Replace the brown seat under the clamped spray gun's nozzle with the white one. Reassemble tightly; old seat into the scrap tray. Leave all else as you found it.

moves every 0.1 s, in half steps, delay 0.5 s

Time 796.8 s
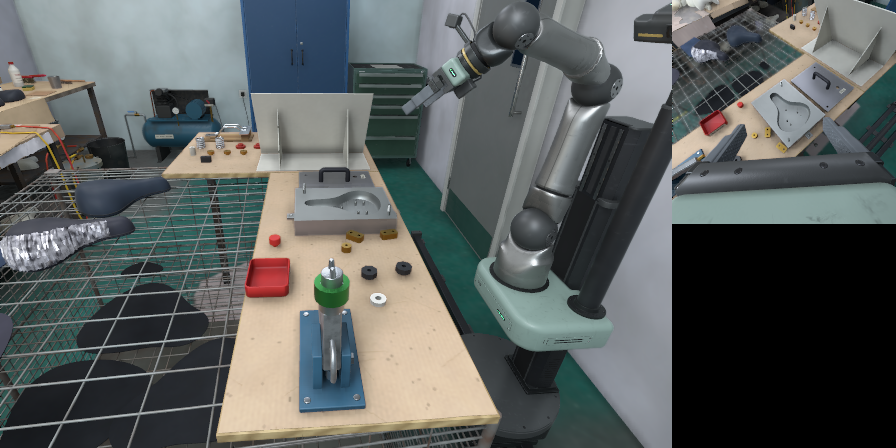C530 R544544459437569536552503585110e655534481

hold
B500503500
B500511500
B500522500
B500533500
B500543499
B501551499
B501557499
B500562499
B500564499
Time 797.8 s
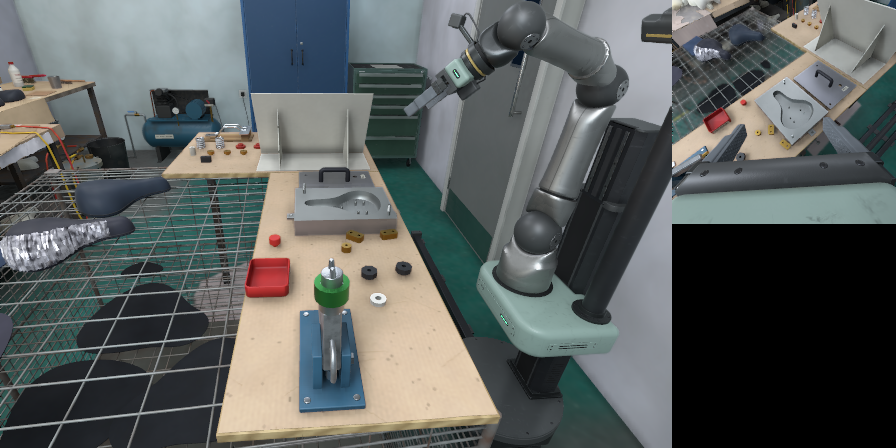C530 R545544450437569536552503585110e656534472

B500565500
B500564500
B500561499
B500555499
B500549499
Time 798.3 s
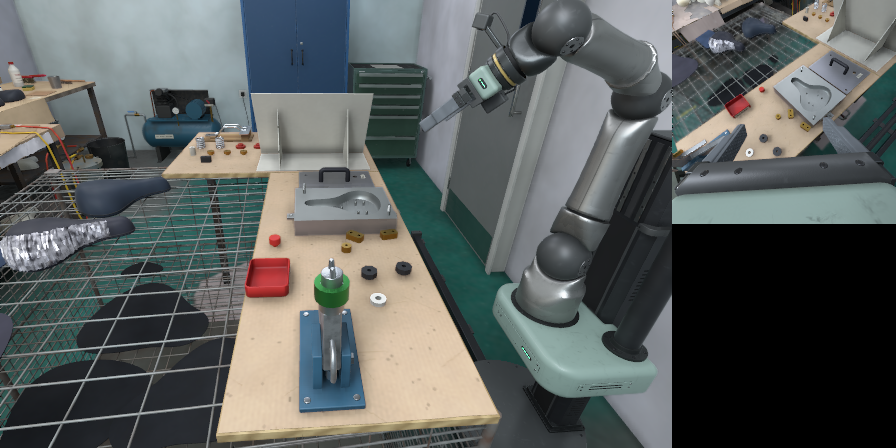C530 R548544418437569536553503585110e658534440

B500541500
B500532500
B500521500
B500511500
hold
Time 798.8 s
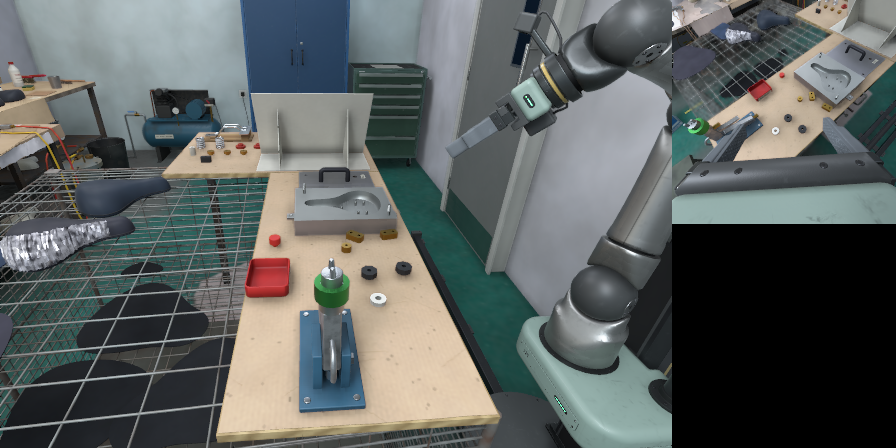C530 R551544386438569536553503585110e661534407

hold
hold
hold
hold
R500496500
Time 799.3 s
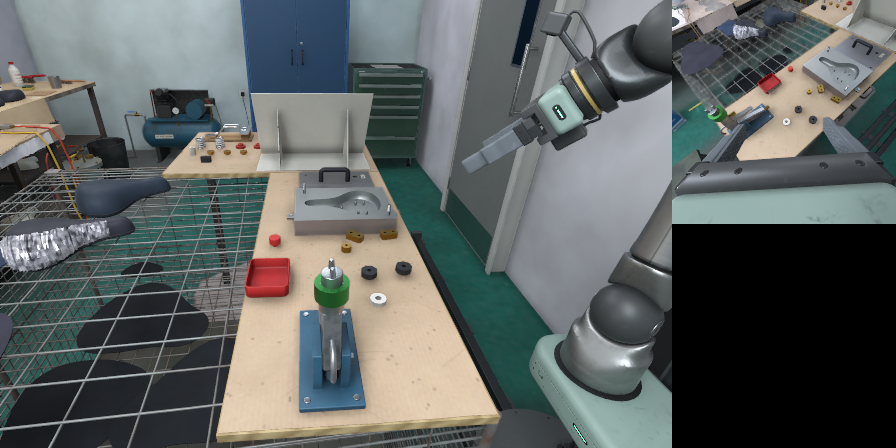C530 R551544376438569536553503585110e662534397

R500488500e500488500
R500476500e500474500
R500466500e500464500
R500456500e498460500
R500450500e496458497
R500456500e498460498
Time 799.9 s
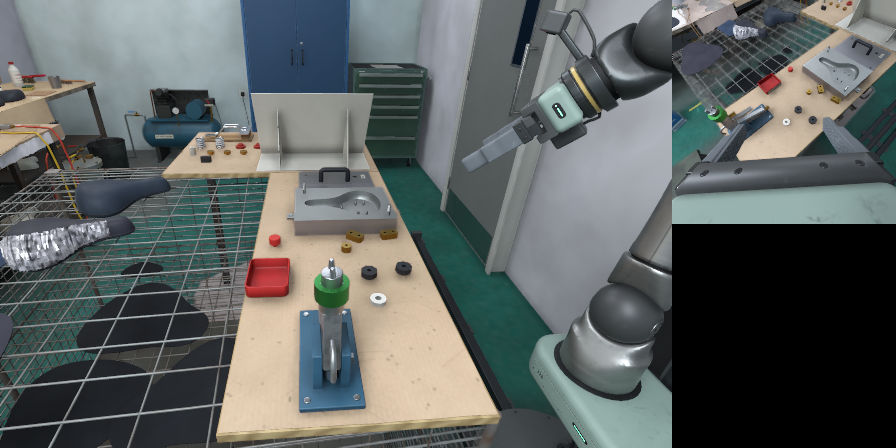C530 R551543376438569536553503585110e662533397

R500460500e500462500
R500460500e500462500
R500462500e500460500
R500464500e500460500
R500460500e500460500
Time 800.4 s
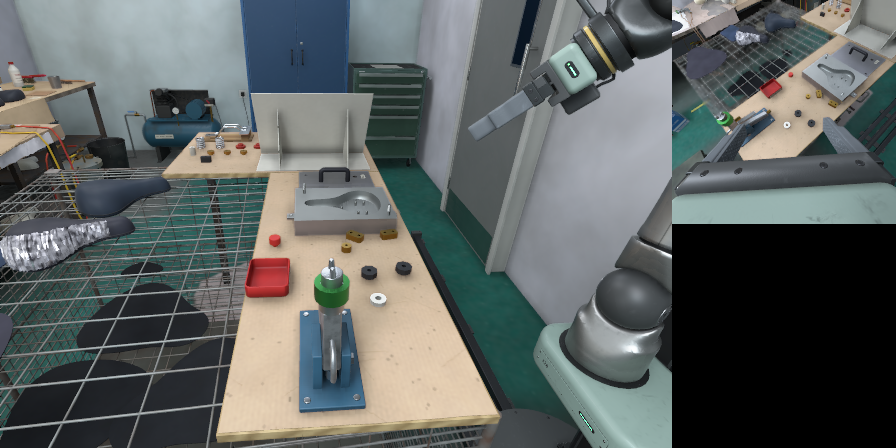C530 R551531376438569536553503585110e662522397

R500460500e500460500
R500460500e500460500
R500462500e500460500
R500462500e500460500
R500462500e500460500
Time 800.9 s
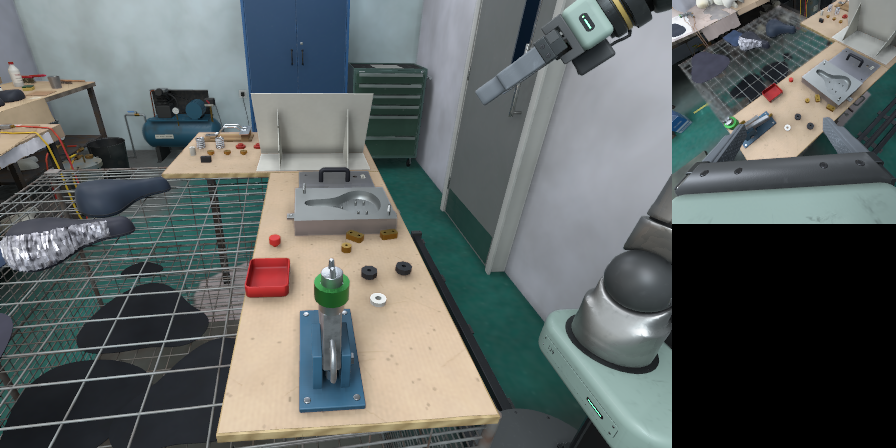C530 R551520376438569536553503585110e662511397

R500460500e500460500
R500460500e500460500
R500468500e502460502
R500480500e504466503
R500490500
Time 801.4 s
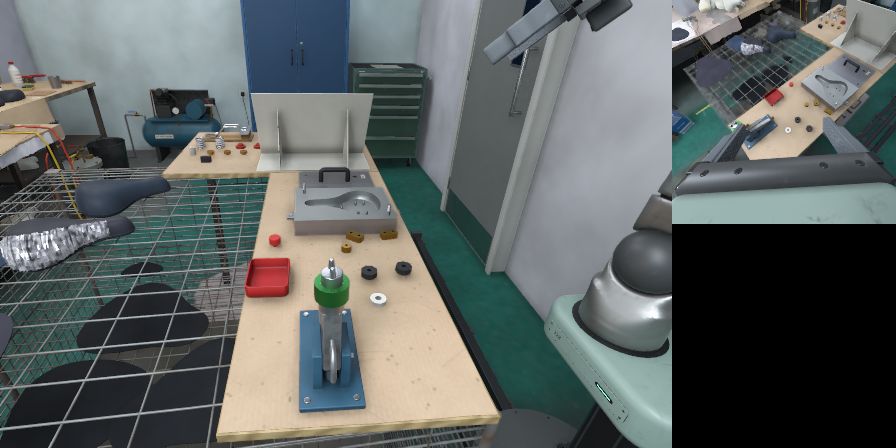C530 R551509376438569536553503585110e662500397

hold
hold
hold
hold
R483516491485516505500
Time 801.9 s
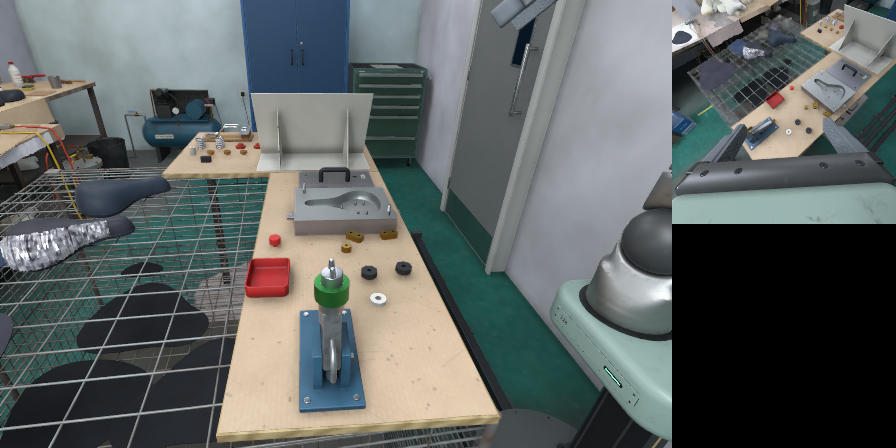C530 R551502376438569536553503585110e662491397

R467536481469532510500
R450552472457546512500
R445560467448556516500
R440566464446562518500
R440568464446566516500
R438566463446566516500
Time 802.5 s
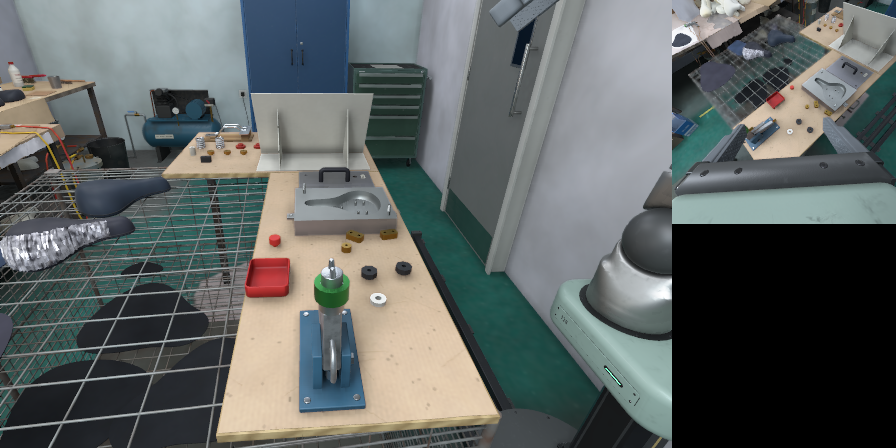C530 R549504375439570536560512580110e659491395

R437566465448568514500
R439566466450570515500
R440566464451570513500
R442564464453570513500
R440566464455572512500
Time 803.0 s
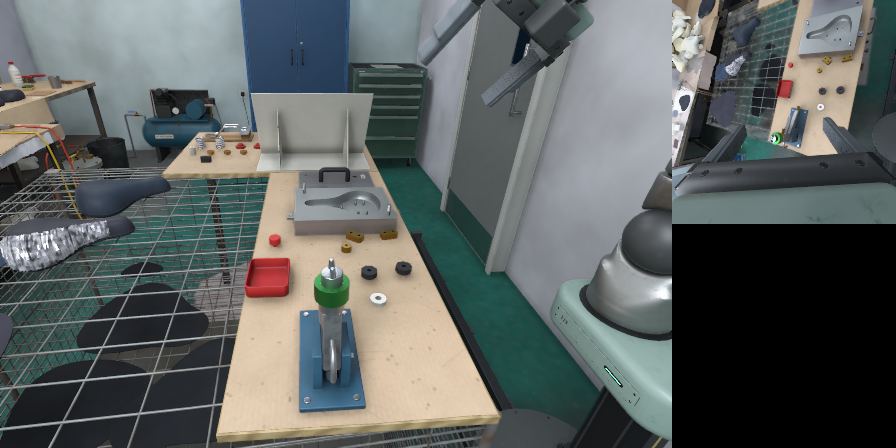C530 R533522365447579532585549521110e643490386

R440566464457574510500
R441562466460570508500
R454548473470556508500
R471532482481538504500
R487514491489520502500
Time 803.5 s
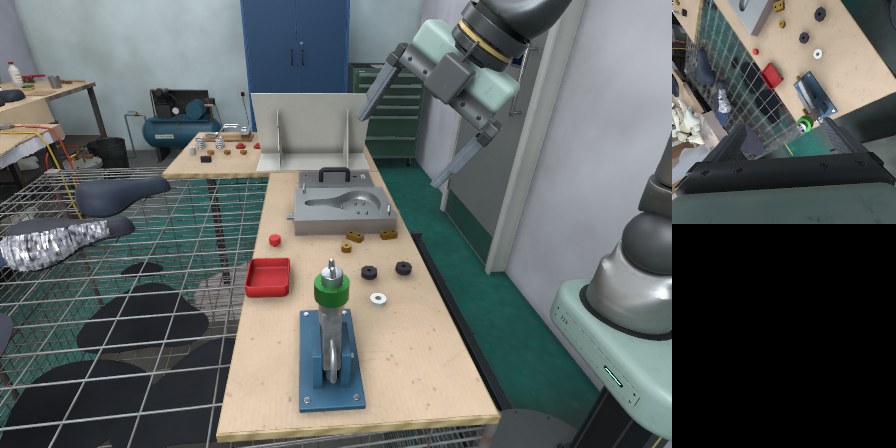C530 R516540356456586526565550443110e622494377

R494504499
hold
hold
R500504498485528503500
R498508498473560505500
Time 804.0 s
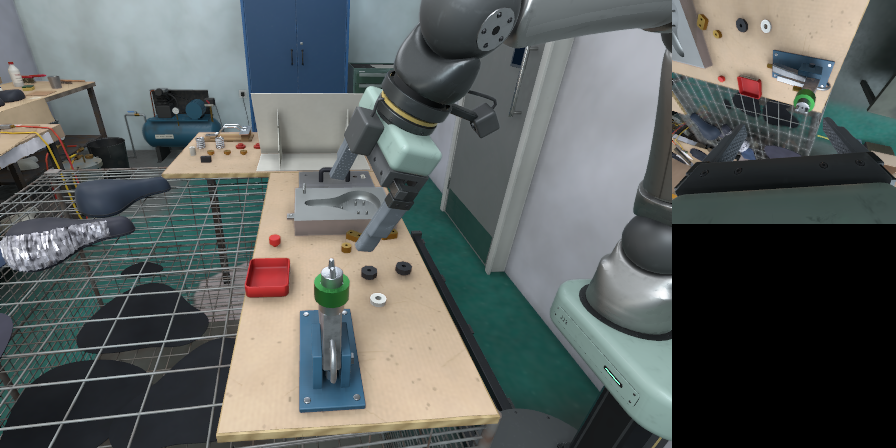C530 R504554348463590522522531407110e609500370

R497512495464580505500
R497514495462592505460
R497512495462598505460
R495514495465598503463
R497514495467600502500
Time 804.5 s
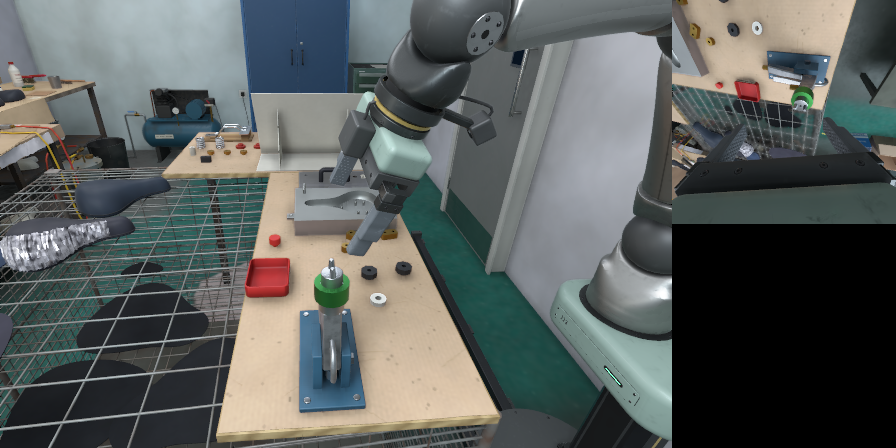C530 R504554348465591520505523403110e608500370

R495514495469602500500
R495514495472602499500
R497512495474604497500
R497512495479604494500
R497514495481604492500
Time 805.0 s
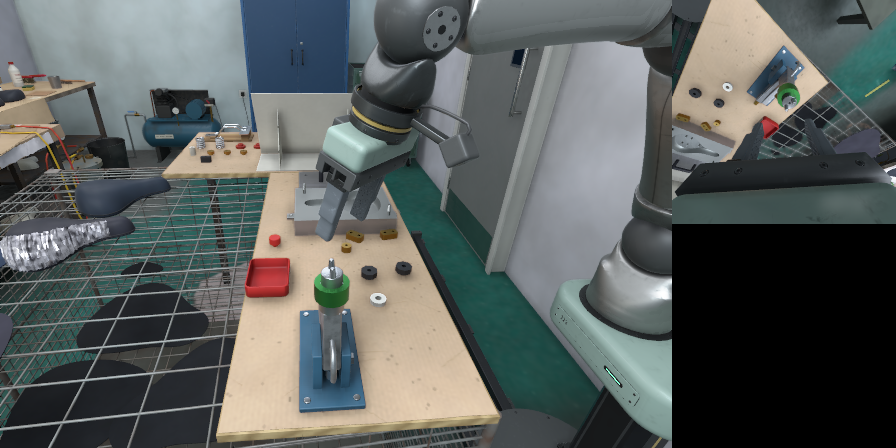C530 R503558347477596514425492434059e602504366

R495514495483604491500
R497510495487600491500
R497510495491578492500
R500506498495550495500
R498502500498524498500
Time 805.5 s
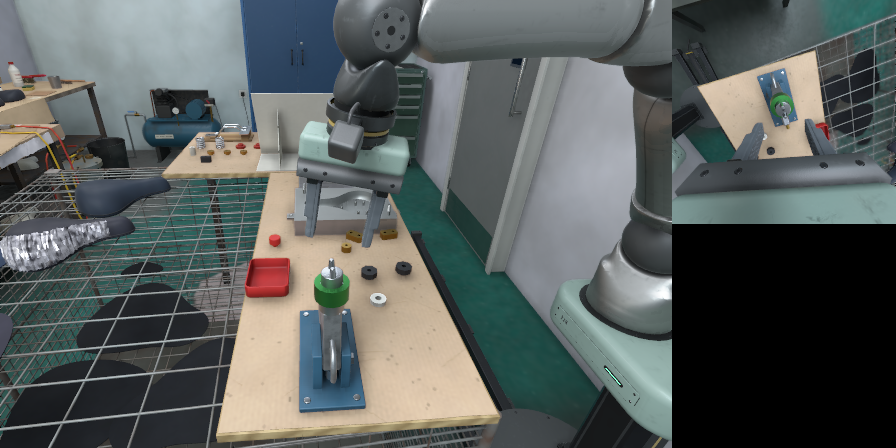C530 R502562345491599506405489529059e594510362

hold
hold
R502500502500500500500
R500500500
hold
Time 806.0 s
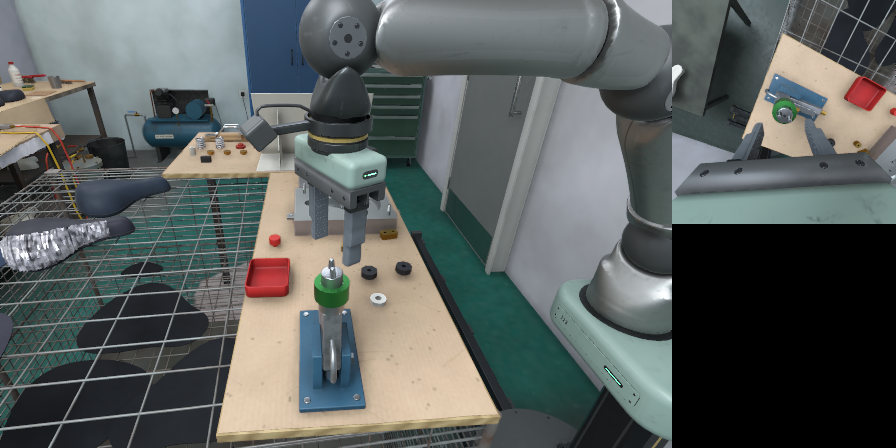C530 R501564344500600501448499585059e590514360

R500500500
hold
hold
hold
R500524500500492500500
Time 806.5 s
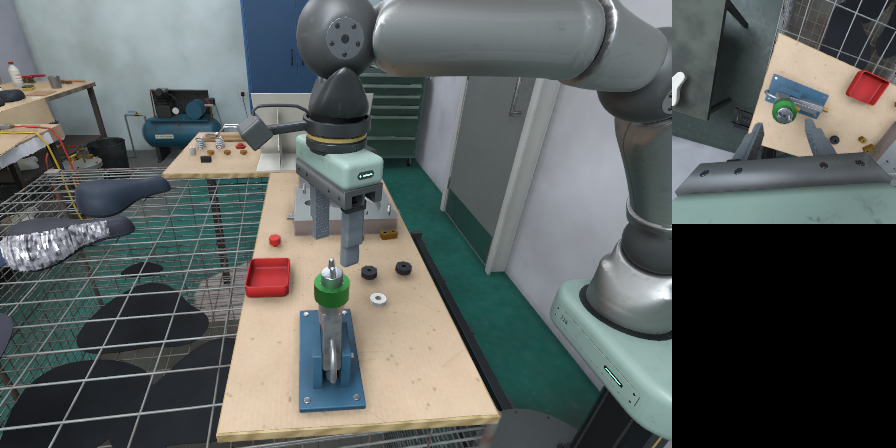C530 R501564344500600501449500586059e589515360

R498548500498484500500
R496564499498482500500
R498566500500484500500
R498554500
R500536500
R500516500
R500504500
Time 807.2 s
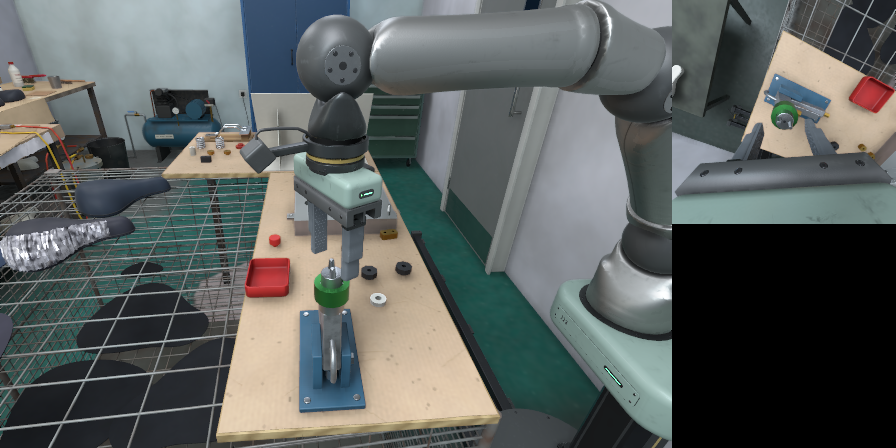C530 R500573344500600500441500581059e589515360

hold
hold
hold
hold
R500498500500498500478
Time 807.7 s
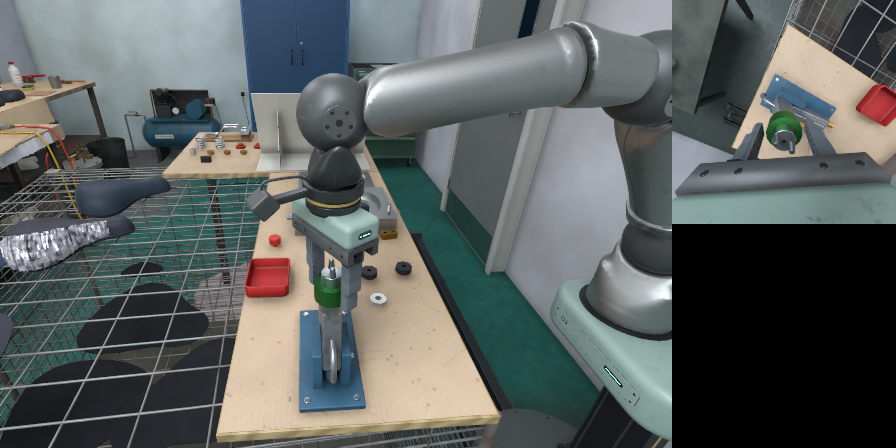C530 R500582344500600500438500578059e589515359

hold
R500500500
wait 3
R500500500500458500500
R500500500500414500500
R500500500500398500500
R500500500500396500500
R500500500500396500500
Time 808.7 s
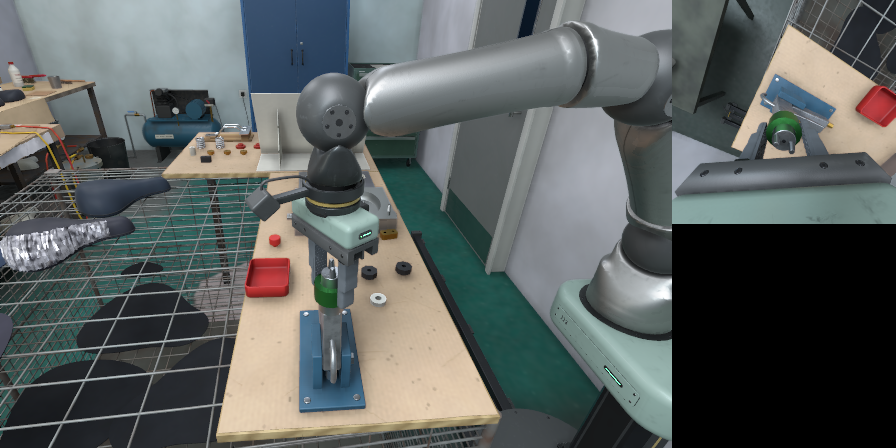C530 R500582344500600500437500578046e589515359

R500500500500396500500
R500500500500398500500
R500500500500398500500
R500500500500398500500
R500500500500398500500
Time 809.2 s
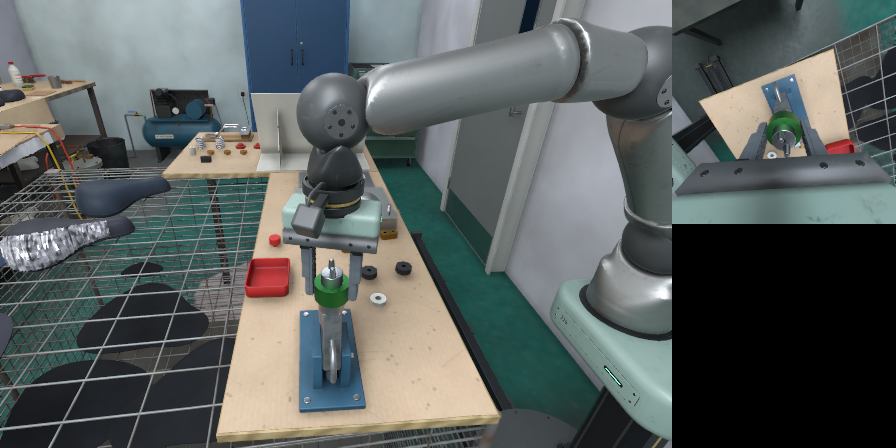C530 R500582344500600500400500497046e588514364

R500500500500396500500
R500500500500396500500
R500500500500398500500
R500500500500398500500
R500500500500396500500
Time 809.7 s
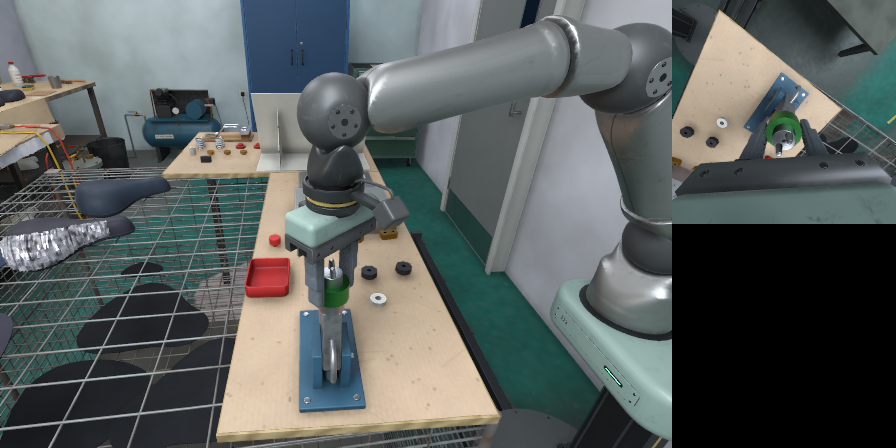C530 R500582344500600500447500415046e587514369

R500500500500396500500
R500500500500398500500
R500500500500398500500
R500500500500398500500
R500500500500398500500
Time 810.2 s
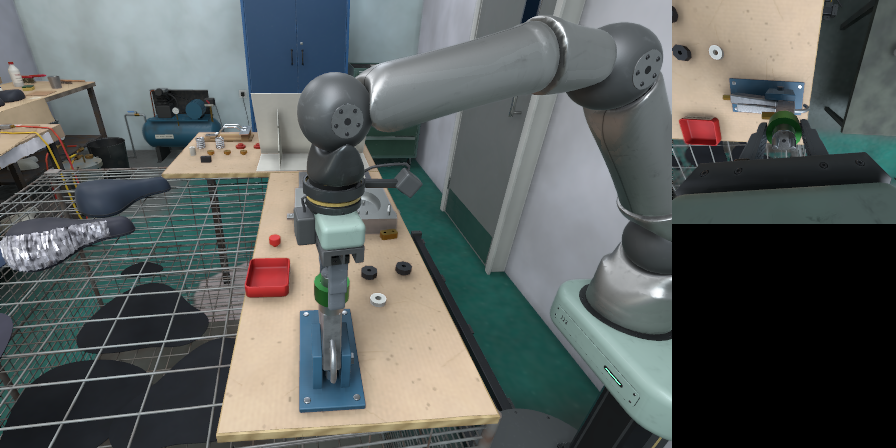C530 R500581344500600500542500409046e585514374

R500500500500396500500
R500500500500396500500
R500500500500398500500
R500500500500398500500
R500500500500398500500
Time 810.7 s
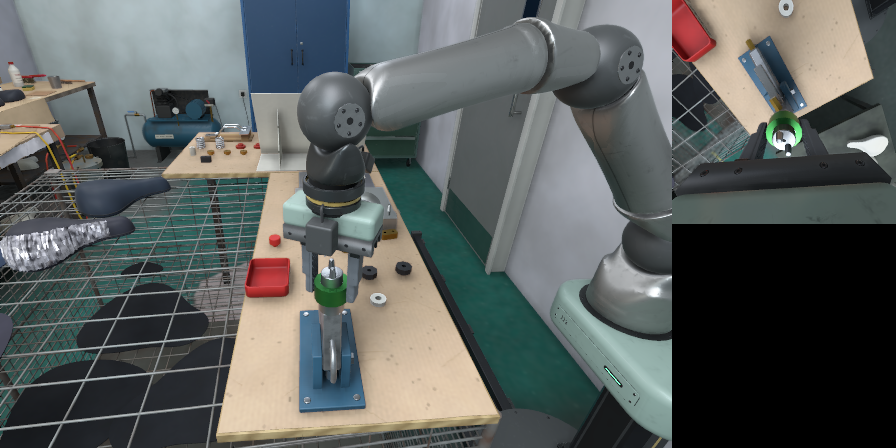C530 R500581344500600500599500484046e584515379

R500500500500398500500
R500500500500398500500
R500500500500396500500
R500500500500396500500
R500500500500406500500
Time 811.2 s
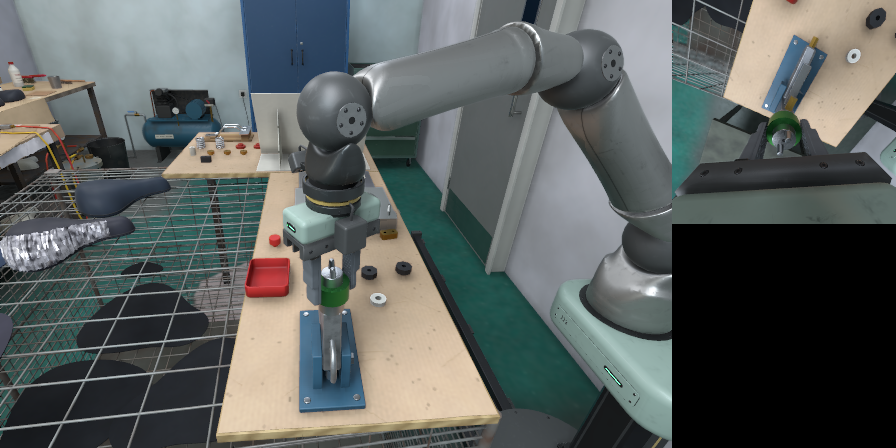C530 R500581344500600500568500574046e581516384

R500500500500442500500
R500500500500480500500
hold
hold
R500500500500500500510
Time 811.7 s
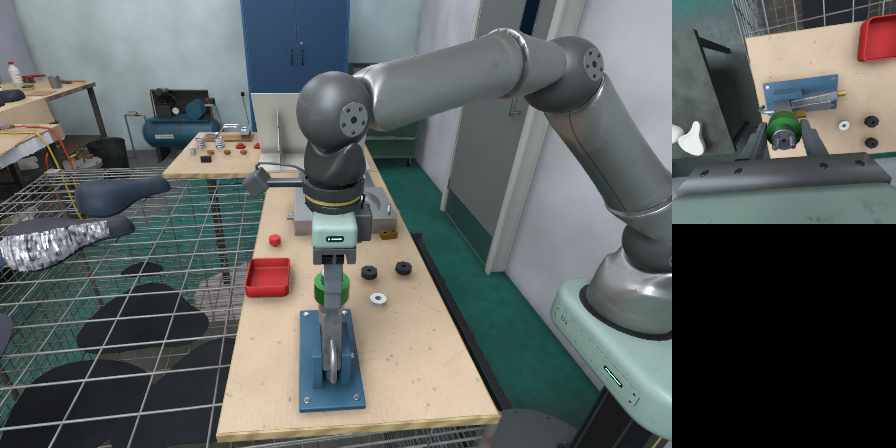C530 R500581344500600500478500598046e579519389

R500500500500500500508
hold
hold
hold
hold
R500500500500544500500
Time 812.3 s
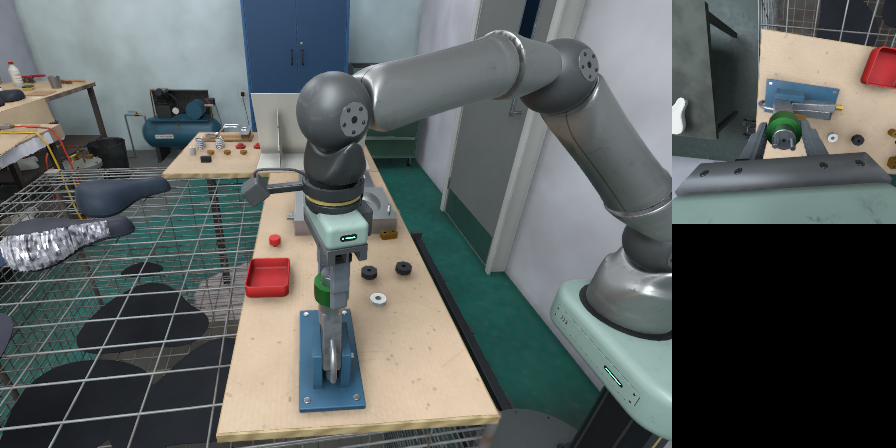C530 R500581344500600500469500595056e579519389

R500500500500586500500
R500500498500600500500
R500500500500602500500
R500500500500602500500
R500500500500604500500
R500500500500602500500
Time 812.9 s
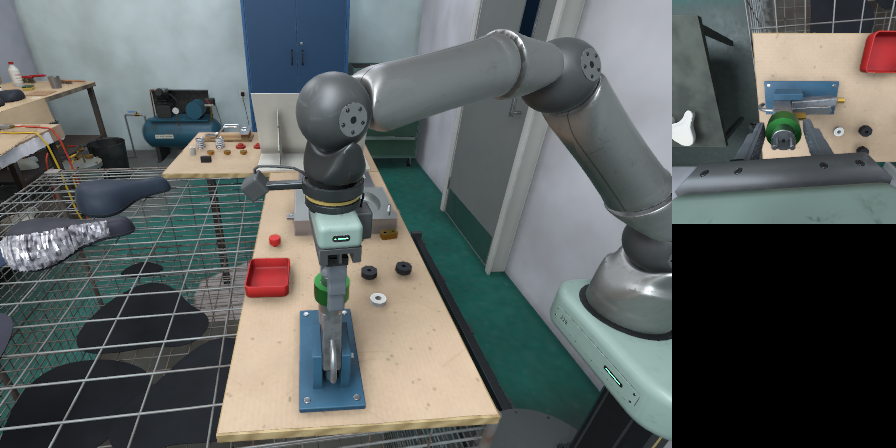C530 R500581344500600500501500600054e580518387

R500500500500602500500
R500500500500602500500
R500500500500602500500
R500500500500602500500
R500500500500602498500
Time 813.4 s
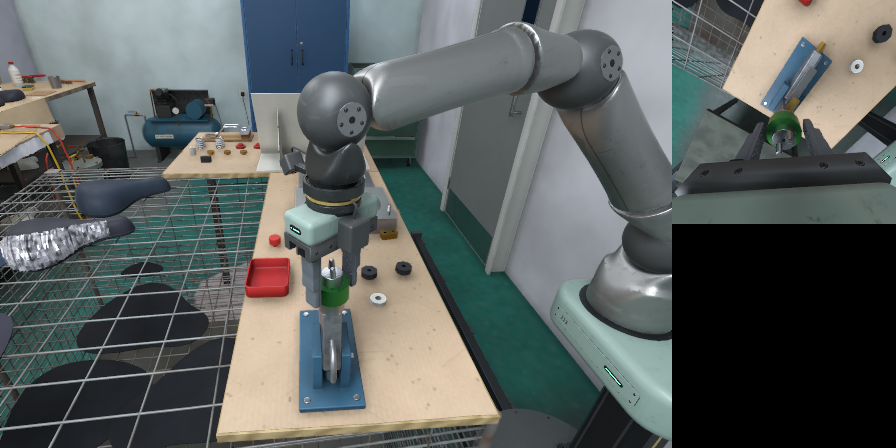C530 R500581344500600499584500554054e582515382

R500500500500602498500
R500500500500602500500
R500500500500602500500
R500500500500602500500
R500500500500602500500
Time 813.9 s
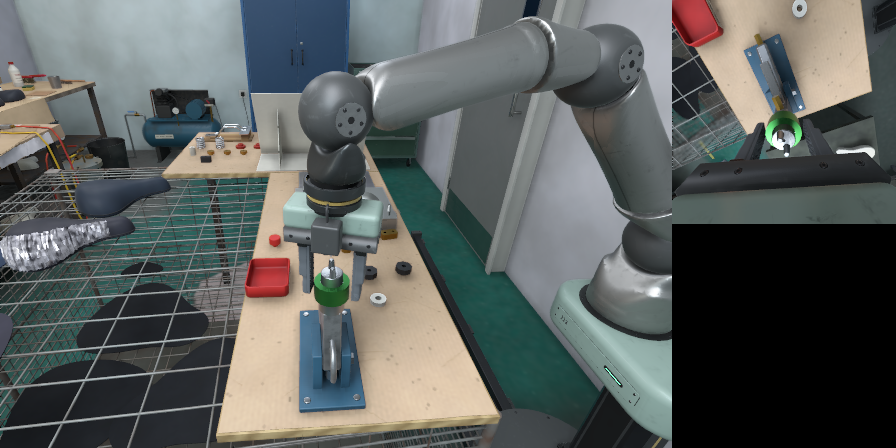C530 R500581344500600500592500460054e584514377

R500498500500602500500
R500500500500602500500
R500502500500602500500
R500500500500602500500
R500500500500602500500
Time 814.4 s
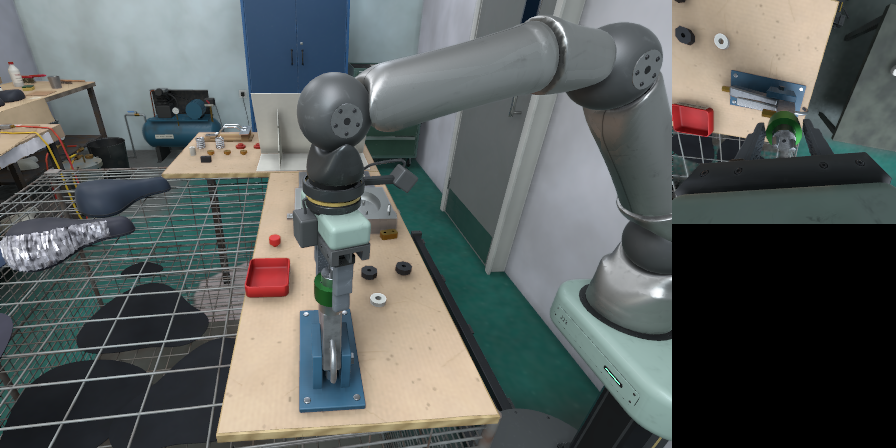C530 R500581344500600500518500402054e586514372

R500500500500602500500
R500500500500602500500
R500500500500602500500
R500500500500602500500
R500500500500602500500
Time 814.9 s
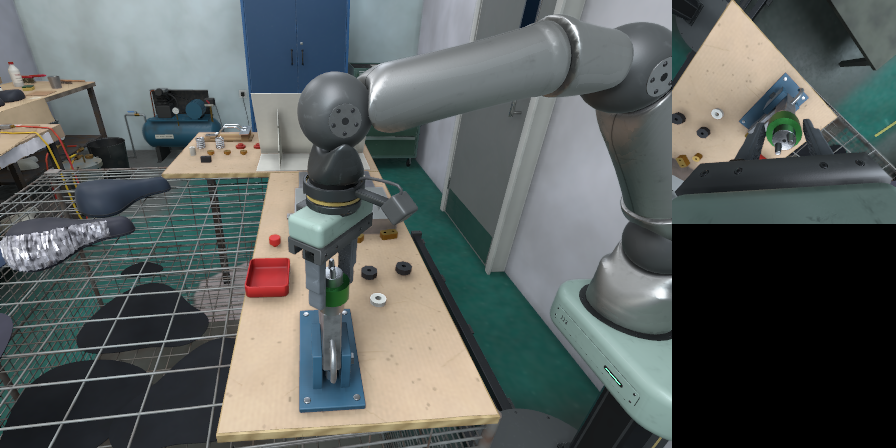C530 R500581344500600500428500430054e588514367

R500500500500602500500
R500500500500602500500
R500500500500602500500
R500500500500602500500
R500500500500594500500
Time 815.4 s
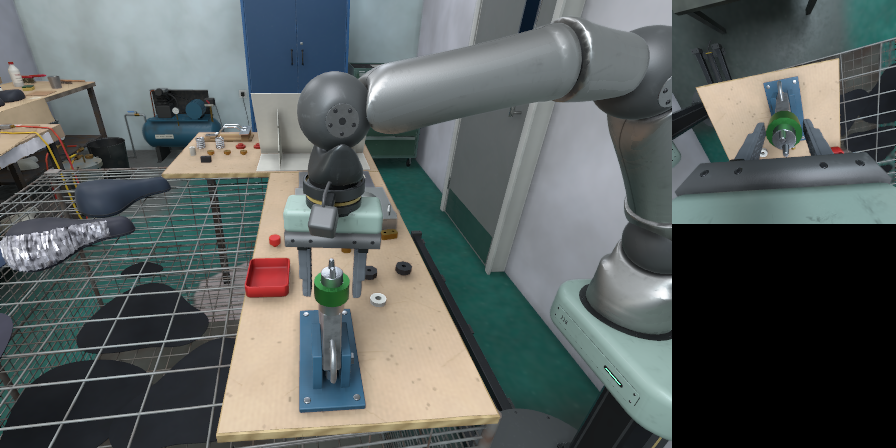C530 R500581344500600500402500521054e589514362

R500500500500558500500
R500500500500520500500
hold
hold
R500500500500498500483
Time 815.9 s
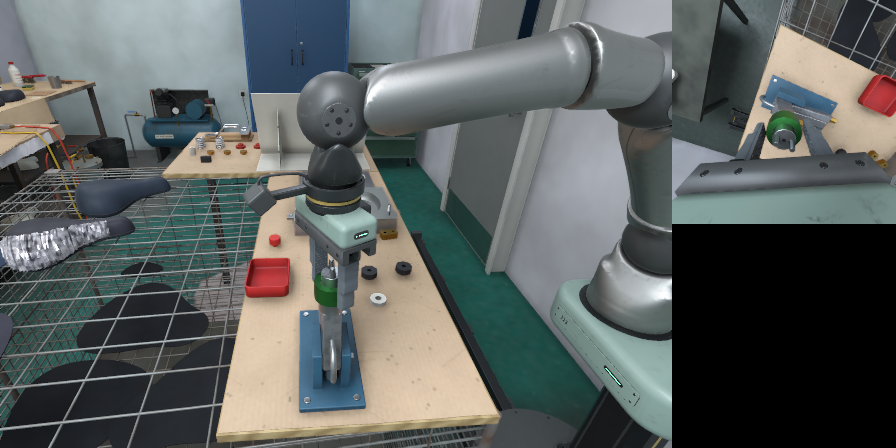C530 R500581344500600500461500592054e590516357

hold
R500500500500500500500
hold
hold
hold
R500500500500456500500
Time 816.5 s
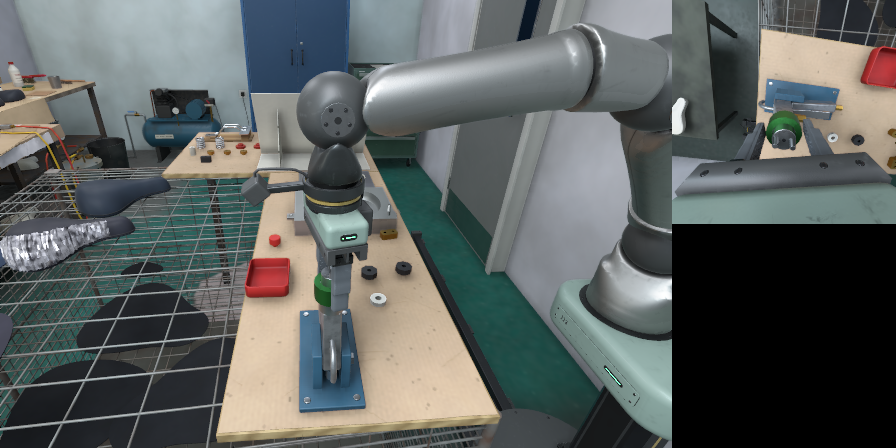C530 R500581344500600500469500595046e590516356

R500500500500412500500
R500500500500400500500
R500500500500400500500
R500500500500398500500
R500500500500398500500
R500500500500398500500
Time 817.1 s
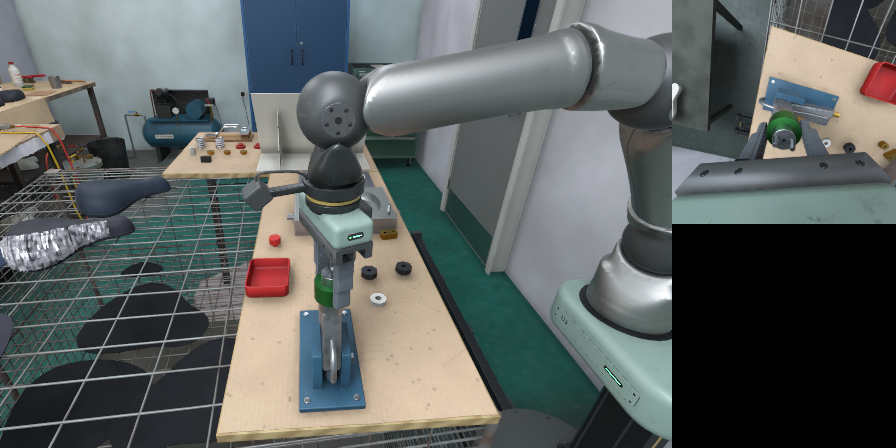C530 R500581344500600500440500580046e589515358

R500498500500398500500
R500498500500398500500
R500498500500398500500
R500498500500398500500
R500498500500398500500
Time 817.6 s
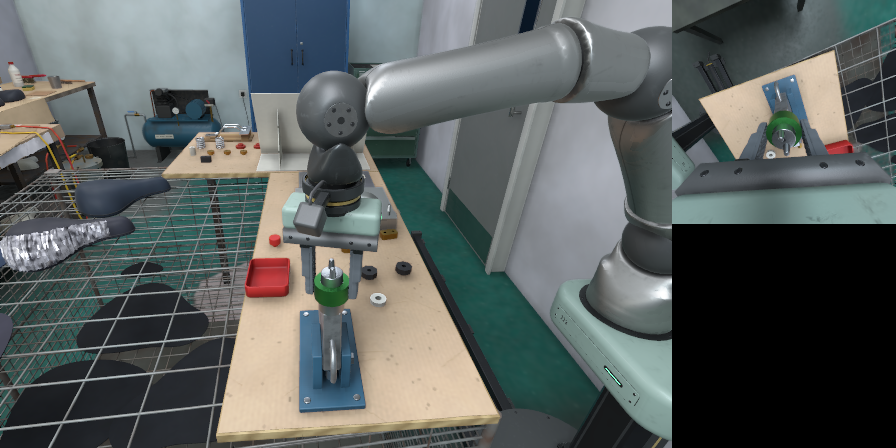C530 R500581344500600500400500496046e588514363

R500498500500398500500
R500498500500398500500
R500498500500398500500
R500498500500398500500
R500498500500398500500
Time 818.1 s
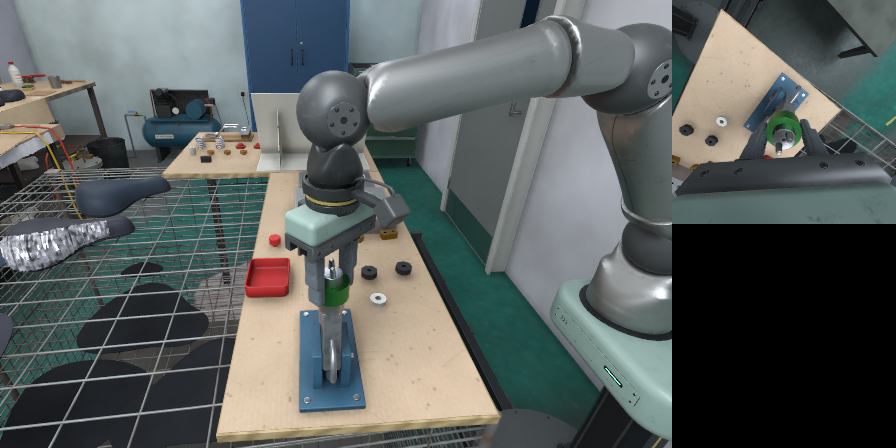C530 R500581344500600500448500414046e587514368

R500498500500398500500
R500496500500400500500
R500496500500398500500
R500496500500398500500
R500496500500398500500
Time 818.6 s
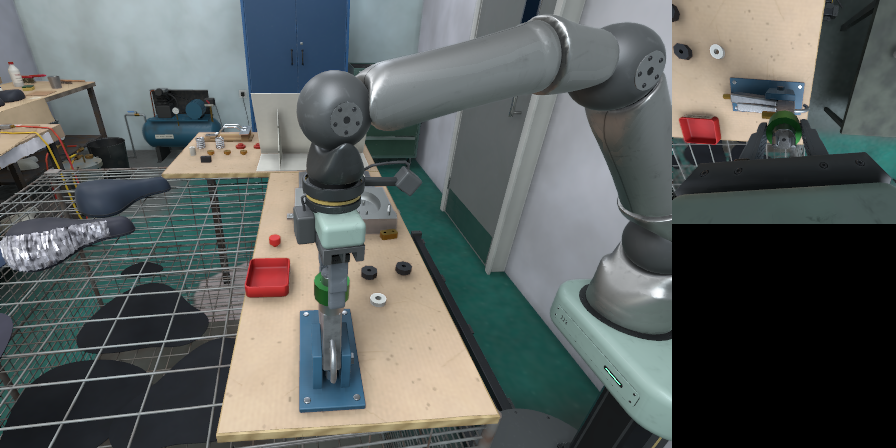C530 R500581344500600500543500410046e586514373

R500496500500398500500
R500496500500398500500
R500496500500398500500
R500496500500398500500
R500496500500398500500
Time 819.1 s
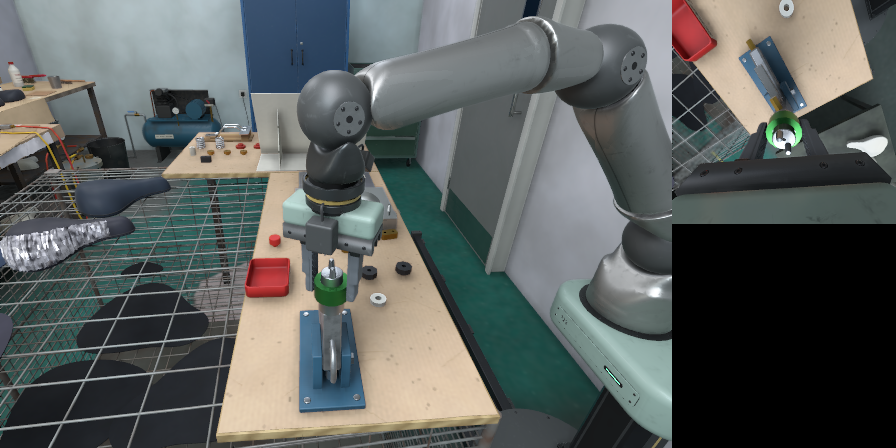C530 R500581344500600500599500485046e584514378

R500496500500398500500
R500496500500400500500
R500496500500398500500
R500496500500398500500
R500496500500406500500
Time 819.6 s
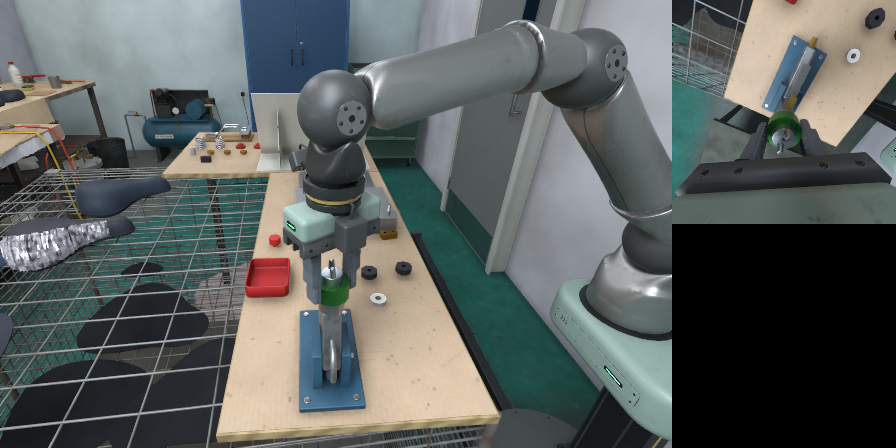C530 R500581344500600500568500574046e582516383

R500500500500442500500
R500502500500480500500
hold
hold
hold
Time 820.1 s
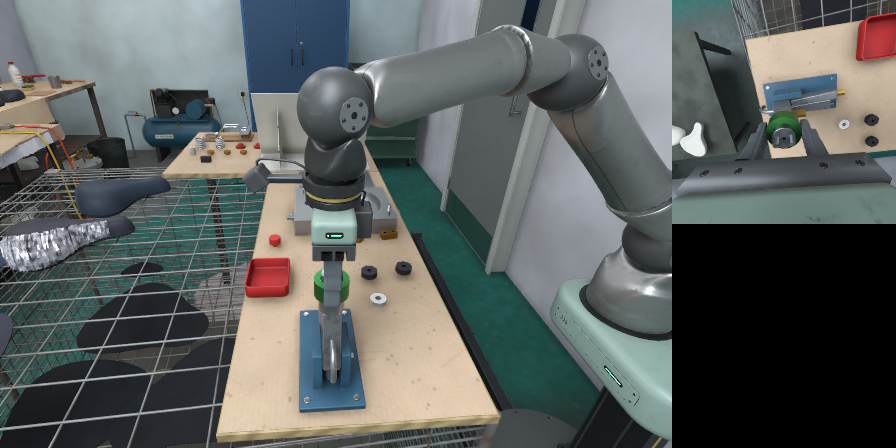C530 R500580344500600500479500598046e580518388

hold
R500476500
R500452500
R502436500500502500500
R500436508500508498500
R498454542500518500500
